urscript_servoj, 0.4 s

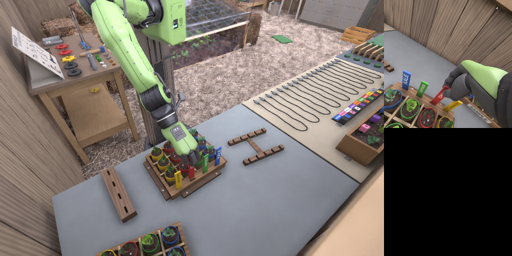R joints -54 130 90 -7 146, 570 -449 979, 9 8 -99, 96 -27 7, 0, tips 15 39 124, 23 55 125, 6 54 125, -10 43 56. Torso joints 732. Base. Camera 821 -738 1485, -46 55 -69, 78 63 -2
servoj([-0.9371, 2.2742, 1.5688, -0.1226, 2.5451])
rq_move(254)
set_thumb([0.015, 0.039, 0.124])
set_index([0.023, 0.055, 0.125])
set_middle([0.006, 0.054, 0.125])
set_ring([-0.010, 0.043, 0.056])
set_torso([0.732])
set_base([0.000, 0.000, 0.0000])

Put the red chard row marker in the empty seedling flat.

servoj([-0.9610, 2.3106, 1.5725, -0.1563, 2.5323])
rq_move(255)
set_thumb([0.016, 0.051, 0.120])
set_index([0.022, 0.049, 0.123])
set_middle([0.006, 0.048, 0.123])
set_base([0.000, 0.000, -0.0001])
